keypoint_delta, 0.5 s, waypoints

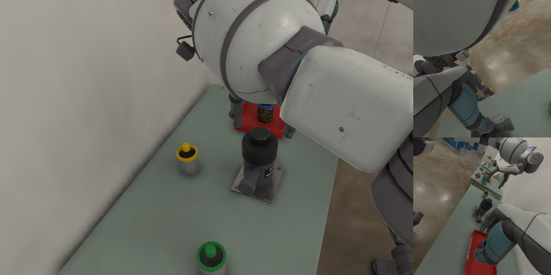R 303 403 849, 0 100 0, -57 0 -82, 50, tips 21 23 153, 30 93 155, 5 93 154. L 83 384 468, 0 100 0, -94 0 35, 85, tips 21 -5 153, 30 -111 155, 5 -110 154. Camera 1448, -6 66 75, 100 9 0

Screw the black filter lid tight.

R499500500503501504497501497t500500500m500500500 L498499497497500501505499498t500500500i500500500m500500500
